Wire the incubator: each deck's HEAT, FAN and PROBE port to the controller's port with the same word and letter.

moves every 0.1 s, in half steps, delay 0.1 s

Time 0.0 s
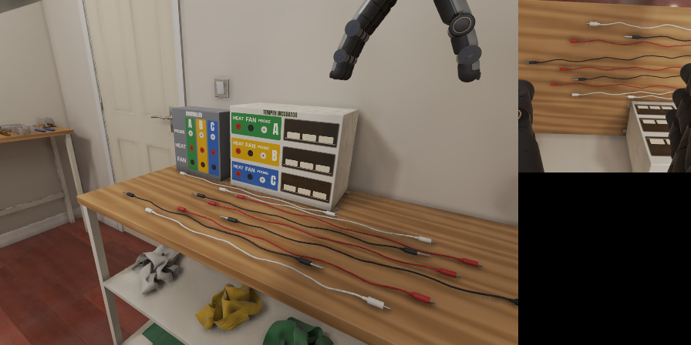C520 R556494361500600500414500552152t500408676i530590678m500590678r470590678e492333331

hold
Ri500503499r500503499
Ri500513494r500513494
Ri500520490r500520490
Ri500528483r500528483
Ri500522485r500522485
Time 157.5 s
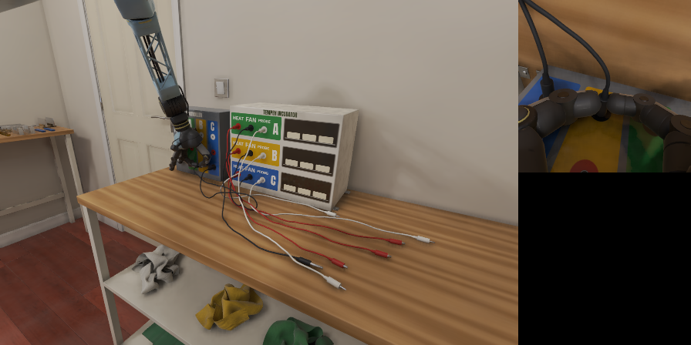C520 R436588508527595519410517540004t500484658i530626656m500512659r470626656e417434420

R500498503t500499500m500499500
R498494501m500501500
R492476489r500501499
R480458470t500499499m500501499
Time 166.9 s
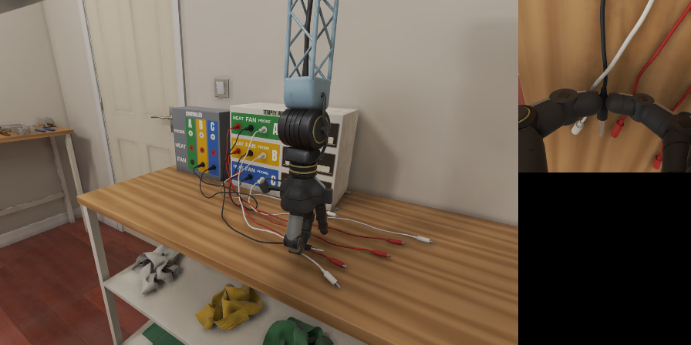C520 R527592378506600497544501590003t500485658i530603673m500511661r470602674e517408384

Rr500508495
Ri500516487r500508494
Rr500508494
Rr500508494
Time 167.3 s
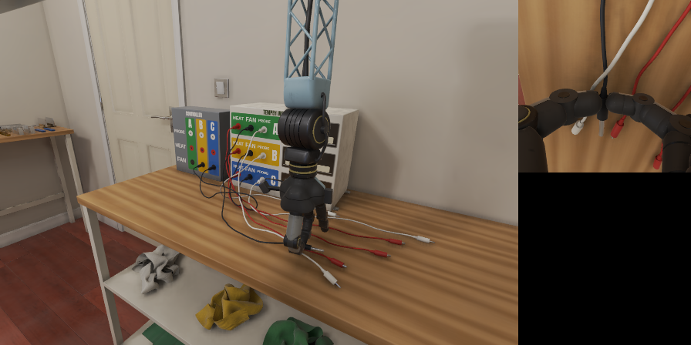C520 R527592378506600497544501590003t500485658i530622659m500511661r470609669e517408384

Ri500505495
Rr500508494
hold
hold
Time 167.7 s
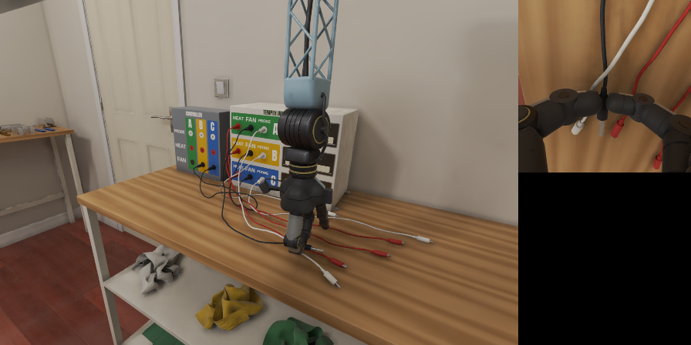C520 R527592378506600497544501590003t500485658i530622659m500511661r470615665e517408384

R496476511
R488450524
R477426540
R465418546500498500500
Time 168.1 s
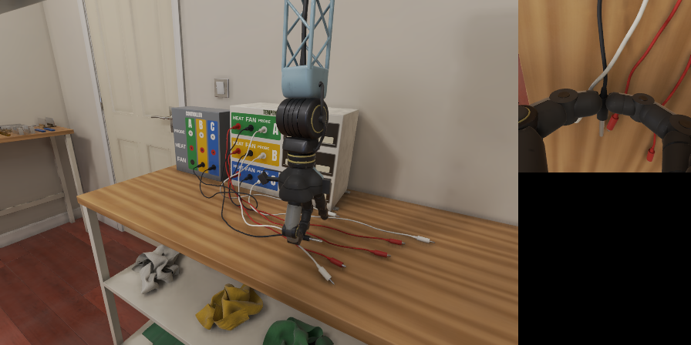C520 R525586381506600497544500590003t500485658i530623659m500511661r470618663e514403385

R454408555498490501500
R443402560497482502500
R437398562496476501500
R434398562496472501500
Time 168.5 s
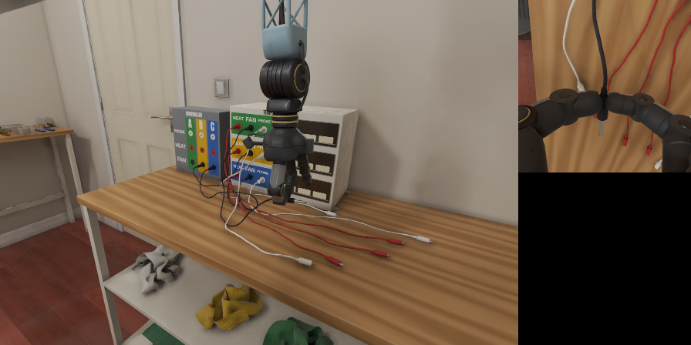C520 R515566393506600496536501593003t500485658i530623659m500511661r470618663e499385388

R435400564497470502500
R436400565497470502500
R436400565497468502500
R430404567494466502500
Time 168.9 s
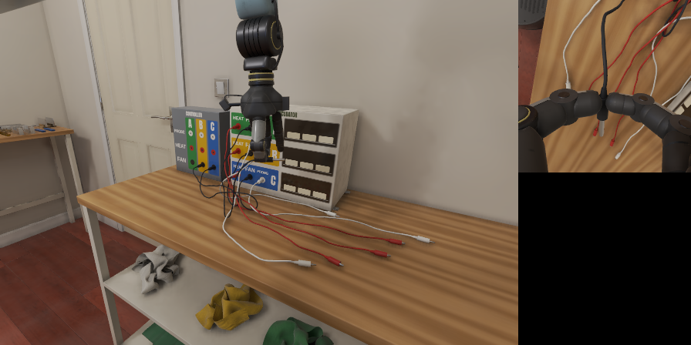C520 R502545406506600496515503599003t500485658i530623659m500511661r470618663e479366387

R422420573494464502500
R417440582496464501500
R410464590496464501500e422490516
R402484593496464501500
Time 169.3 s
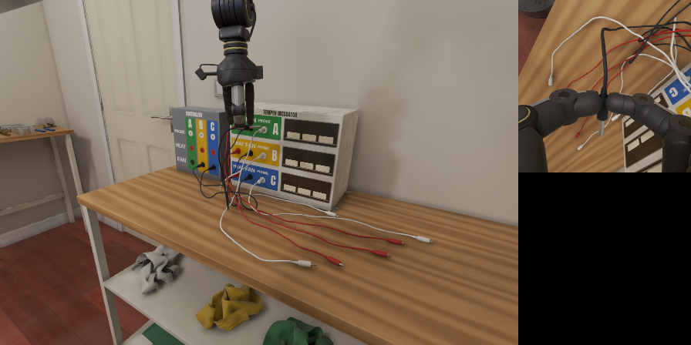C520 R485529422507600494489507599003t500485658i530623659m500511661r470618663e462354384

R399496596496462501500
R401500595496462501500
R402500593497464500500
R402504593497464500500
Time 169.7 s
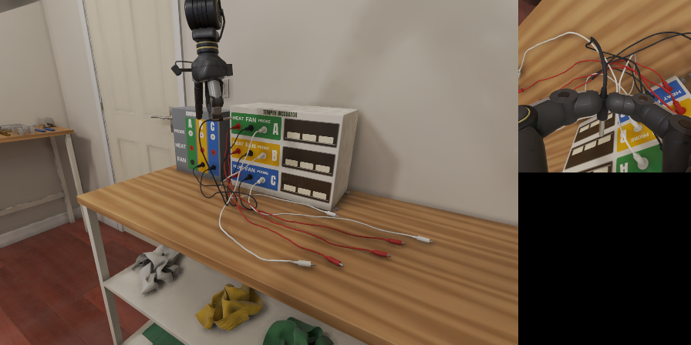C520 R464528441508599492463510592003t500485658i530623659m500511661r470618663e448357390

R402514593496464498500
R406530591496464498500
R414556585497464500500
R422578576499466498500
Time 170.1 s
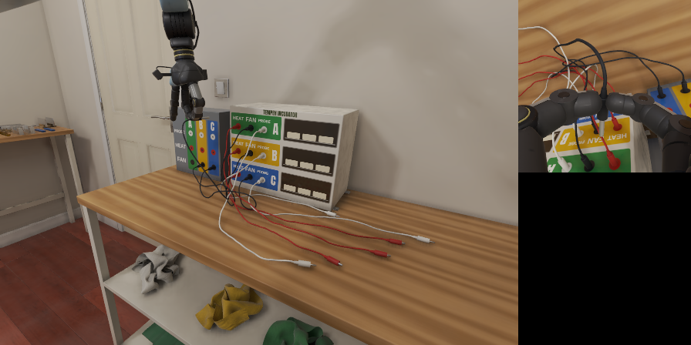C520 R444532460512599492440514579003t500485658i530623659m500511661r470618663e436367399

R432594569499468498500
R435600566499470498500
R438602564500470500500
R438602564502472499500
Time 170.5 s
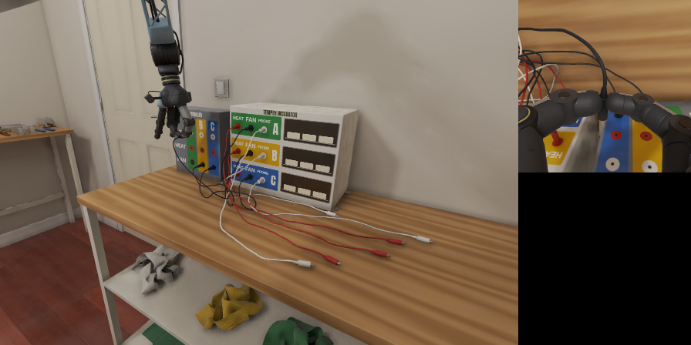C520 R429552475515599492424517563003t500485658i530623659m500511661r470618663e428388410

R440600563502478499500
R441598562502482499500
R452594563
R466586565503496500500
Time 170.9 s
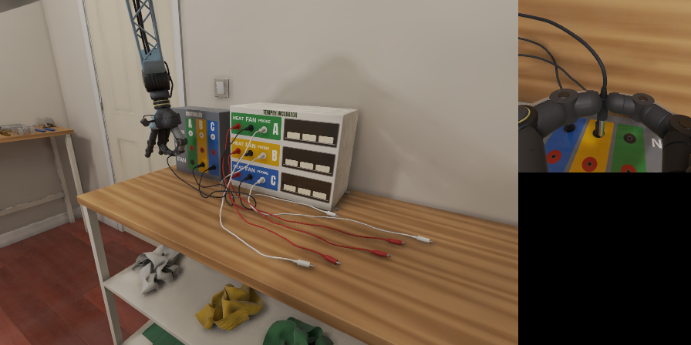C520 R416572488517598493416518550003t500485658i530623659m500511661r470618663e421413418

R485570564
R503556558
R516538548
R519524536
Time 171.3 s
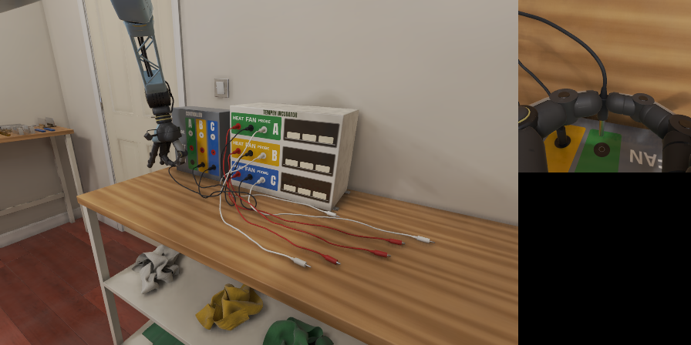C520 R414586501517598493415518550003t500485658i530623659m500511661r470618663e419438420

R514510519
hold
hold
hold
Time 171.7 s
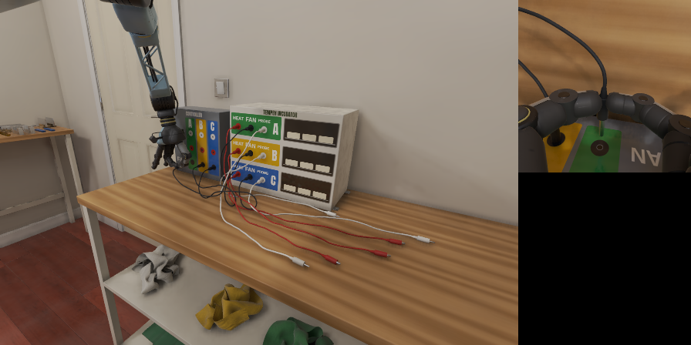C520 R416588504517598494415517550003t500485658i530623659m500511661r470618663e420446420

hold
hold
R506498511
R511496522
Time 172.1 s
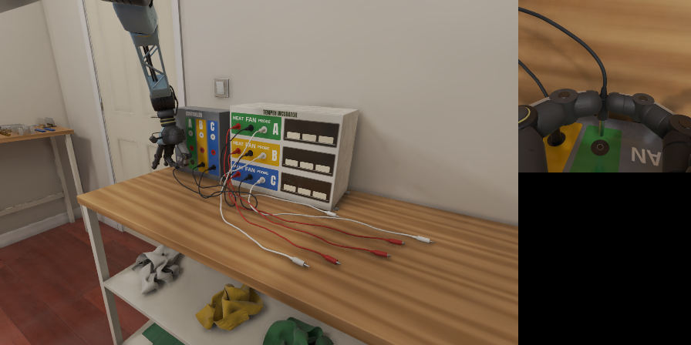C520 R416588504517598495415517550003t500485658i530623659m500511661r470618663e420446420

R514498522500502500500
R511498514
R508498511
R508500511
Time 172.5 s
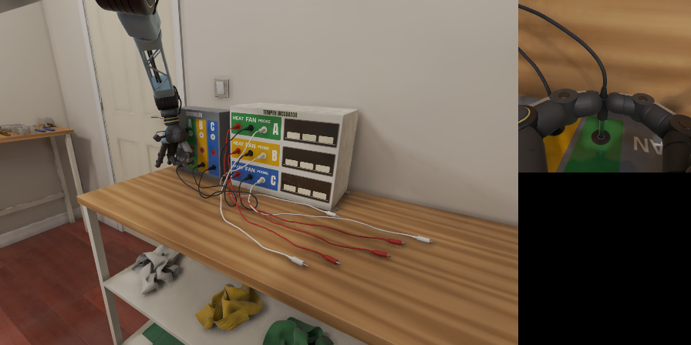C520 R418587508517598494416517551003t500485658i530623659m500511661r470618663e422451420

R506500511502500499500
R504496509503498498500
R503490508505498496500
R504490509508498497500
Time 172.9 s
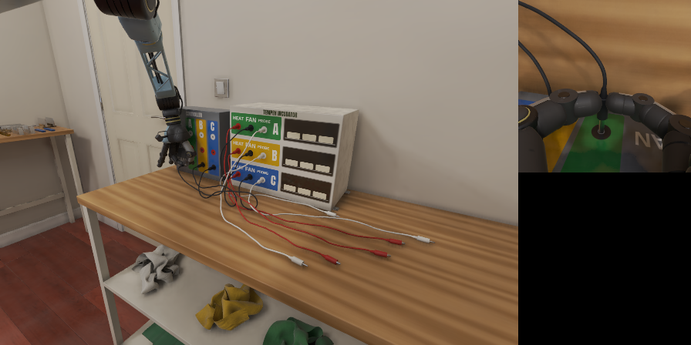C520 R420587510518598495416518551003t500485658i530623659m500511661r470618663e422453420

R506490515512498493500
R508492517516496491500
R509492518519492488500
R510492520520488490500
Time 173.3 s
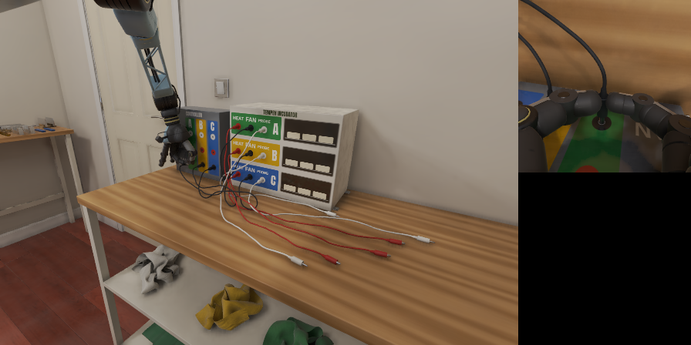C520 R421587512522597503415517550004t500484659i530623659m500511661r470618663e420449420

R510492520518486491500r500507494
R511490522514488492500
R511488524509494496500r500507493
R510488523r500507493
